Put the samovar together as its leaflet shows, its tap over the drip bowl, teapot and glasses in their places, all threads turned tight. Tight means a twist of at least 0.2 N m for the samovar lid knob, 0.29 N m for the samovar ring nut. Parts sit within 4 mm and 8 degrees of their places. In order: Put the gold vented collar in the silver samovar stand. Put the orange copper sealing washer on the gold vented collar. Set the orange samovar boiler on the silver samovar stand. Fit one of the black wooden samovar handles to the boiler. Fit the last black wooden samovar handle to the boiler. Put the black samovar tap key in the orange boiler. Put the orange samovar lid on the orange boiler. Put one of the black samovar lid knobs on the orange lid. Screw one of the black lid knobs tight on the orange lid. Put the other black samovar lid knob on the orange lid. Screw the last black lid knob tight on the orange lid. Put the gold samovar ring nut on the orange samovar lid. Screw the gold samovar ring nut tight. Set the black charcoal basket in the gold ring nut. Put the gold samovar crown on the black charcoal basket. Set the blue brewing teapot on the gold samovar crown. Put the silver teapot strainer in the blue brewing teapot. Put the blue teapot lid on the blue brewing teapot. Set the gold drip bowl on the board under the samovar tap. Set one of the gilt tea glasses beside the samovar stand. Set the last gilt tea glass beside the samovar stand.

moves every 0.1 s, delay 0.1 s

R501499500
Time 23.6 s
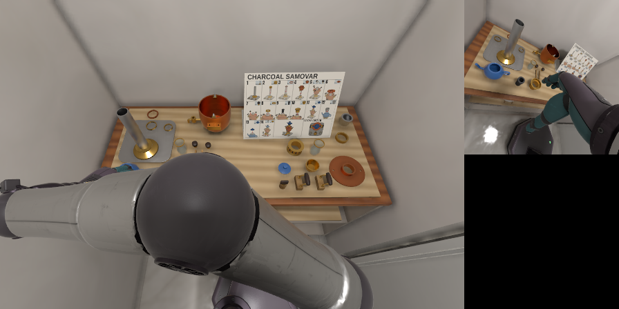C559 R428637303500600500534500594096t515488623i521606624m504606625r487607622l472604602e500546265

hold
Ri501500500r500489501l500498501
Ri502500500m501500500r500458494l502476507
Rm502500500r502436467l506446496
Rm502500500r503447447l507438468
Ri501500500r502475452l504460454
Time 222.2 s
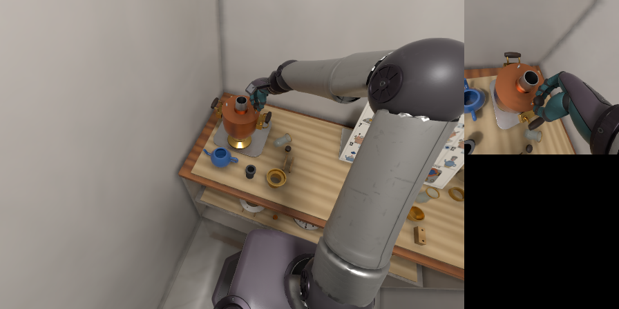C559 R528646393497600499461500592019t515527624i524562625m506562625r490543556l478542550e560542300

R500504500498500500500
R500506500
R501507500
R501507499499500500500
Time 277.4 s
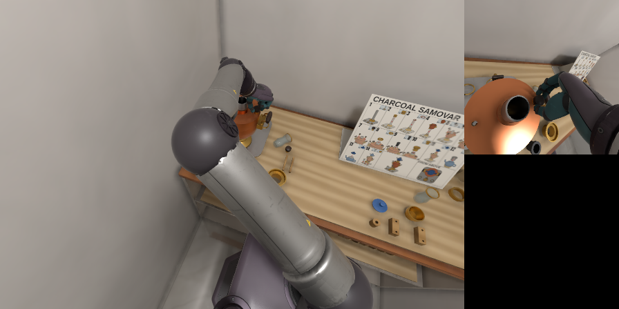C559 R528650393500600500588500548020t514528624i524564625m506563626r490543556l478542551e497565295

R501500498500444501500t500496500i500504500m500505500
R501500498500439500500
R501499498501442500500m500503500r500500501l500500501
R500498499502448500500i500501500r500500503l501498503
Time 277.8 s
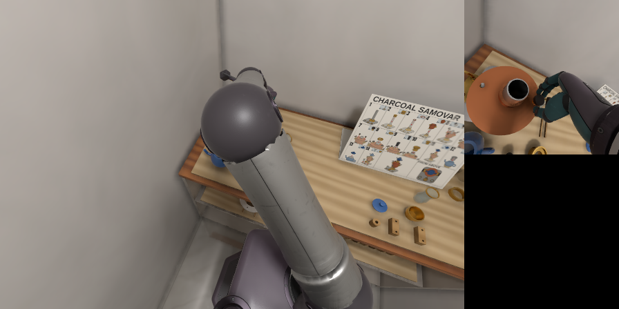C559 R529651393500600498545502589028t514525624i524568625m506568626r490542556l478542551e509552294

R499497499502452501500r500499504l501497504e586476512
R499497499501455501500t501500500r500499507l500499503
R500496499501456501500l500499502e587496514
R501495500501460501500l500500502e578503513
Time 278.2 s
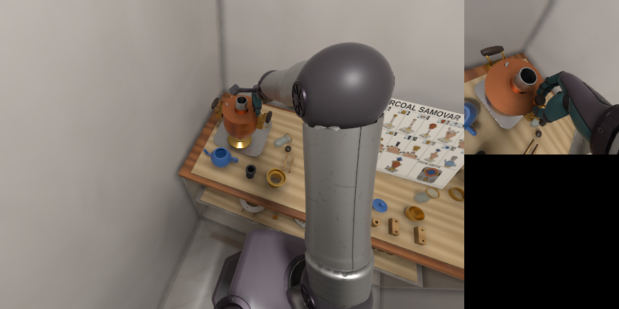C559 R528651393501600499491501600029t515524625i524568625m507569626r490541562l478540555e537543298

R501495500502472501500r500500502e553504508
R500496499501485502500r500500502l500500502
hold
Rl500500502
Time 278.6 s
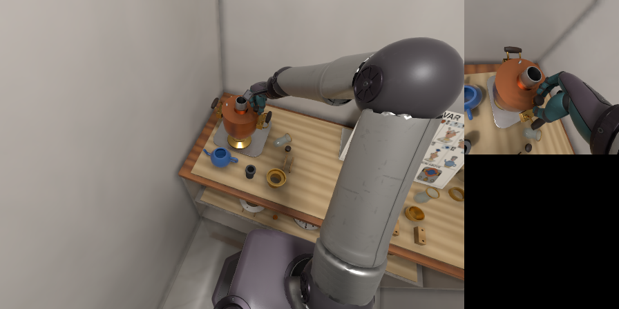C559 R528650393500600500461500592029t515524625i524568625m507569626r490541565l478539557e556543301

R501500499
R501500499500500500500t500502500i500499500m500498500l501500502
Rt500506500i500495500m500494500
hold
